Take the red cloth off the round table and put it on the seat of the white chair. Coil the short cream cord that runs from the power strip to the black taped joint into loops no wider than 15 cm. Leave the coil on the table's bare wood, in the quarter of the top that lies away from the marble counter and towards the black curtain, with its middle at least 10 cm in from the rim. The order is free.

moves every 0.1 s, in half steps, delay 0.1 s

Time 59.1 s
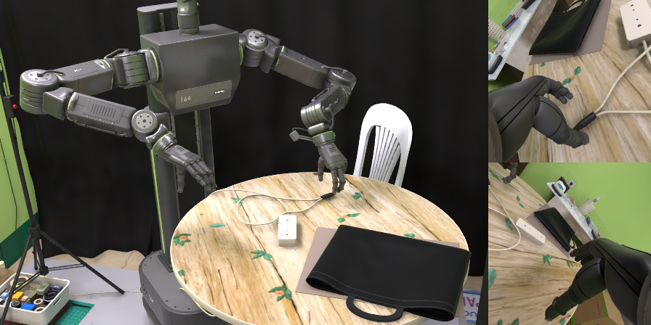C524 R461658569518595475588473460081t513490603i518589604m503590605r489590602l476588586e362601603 L550683615495599509450490586059t512496605i520424605m505424605r492466555l482467550e569637703

L500506502t500499500i500501500m500502500
L501514504t500493500i500507500m500508500e502496500
L501520504500498500500t500489500i500511500m500512500e504492501
L503522505t500489500i500511500m500512500e504492501
L503522505t500491500i500505500m500505500e502496500
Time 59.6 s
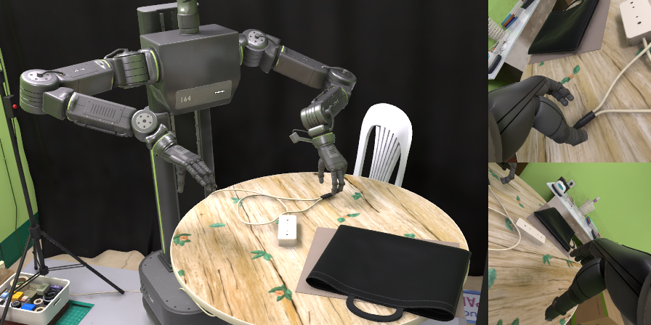C524 R461658569518595475588473460081t513490603i518589604m503590605r489590602l476588586e362601603 L550685616495599509450490586043t512489605i520433606m505434606r492466555l482467550e569636703

L503522505t500498500i500505500m500504500
L503522505500498500500t500497500
L503522505t501493498i500505499m500505498
L503520505t500498500i500501500m500501500
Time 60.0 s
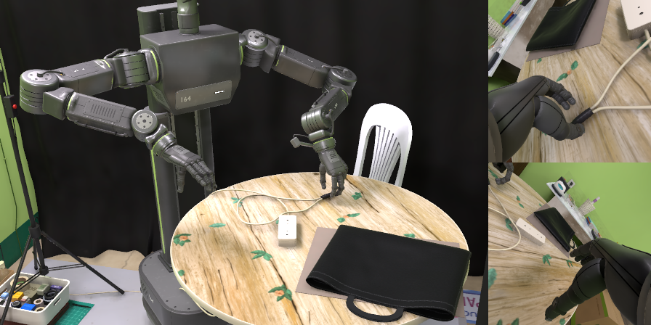C524 R461658569518595475588473460081t513490603i518589604m503590605r489590602l476588586e362601603 L551690616495599509449490585028t513481604i520440605m505440605r492466555l482467550e569637703

L501518504
hold
L500506502t500501500
hold
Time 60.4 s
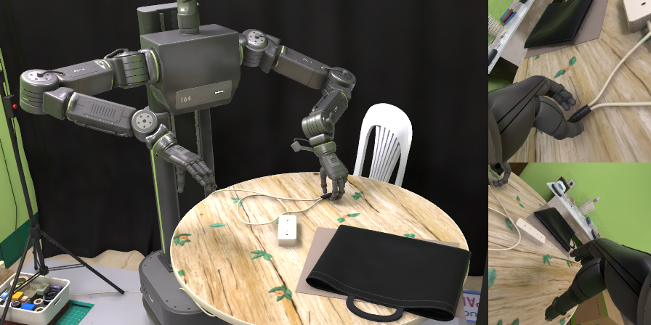C524 R461658569518595475588473460081t513490603i518589604m503590605r489590602l476588586e362601603 L551692616494599509448489585029t513481605i520440606m505440605r492466555l482467550e569638704

hold
Lt500497500i500503500m500503500
Lt500495500i500506500m500505500
Lt500495500m500505500
Lt500495500i500506500m500505500
